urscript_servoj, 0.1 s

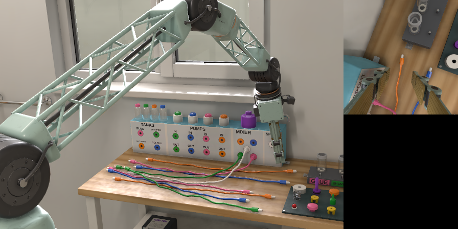R joints 17 64 63 -5 40 64, 1061 -339 93, 21 -12 -97, -96 -22 -17, 60. Torso joints 153. Camera -576 -621 761, 88 38 -29, 38 -92 -6
servoj([0.3001, 1.1142, 1.0976, -0.0895, 0.6967, 1.1227])
rq_move(168)
set_torso([0.153])

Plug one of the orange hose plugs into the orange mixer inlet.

servoj([0.2982, 1.1135, 1.1009, -0.0996, 0.6928, 1.1307])
